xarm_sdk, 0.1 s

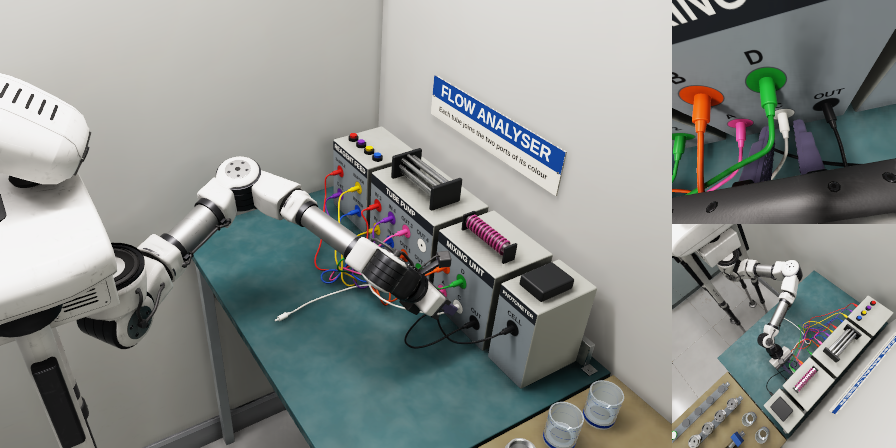R 857 -166 76, 71 0 -70, 0 -100 0, 23. Base. Camera 150 -954 1028, 40 71 -58, 87 -49 0
arm.set_servo_cartesian([856.9, -165.8, 75.9, -179.7, -45.5, -0.4])
arm.set_gripper_position(180)
base.move(0.0, 0.0, 0.0)

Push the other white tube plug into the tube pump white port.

arm.set_servo_cartesian([808.7, -164.8, 101.9, -179.7, -45.5, -8.4])
base.move(0.2, 0.0, 0.0)
